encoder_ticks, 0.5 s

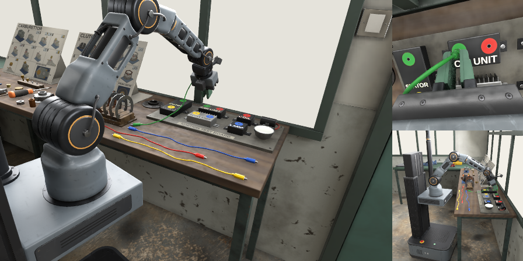R joints -4 35 85 8 31 -14, 667 61 103, 48 11 -87, 21 -98 -1, 11. Torso joints 380. Base. Camera -188 -544 425, 72 54 -43, 63 -78 7
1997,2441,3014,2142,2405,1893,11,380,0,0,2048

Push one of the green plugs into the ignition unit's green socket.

1996,2450,3034,2147,2378,1887,0,380,0,0,2048
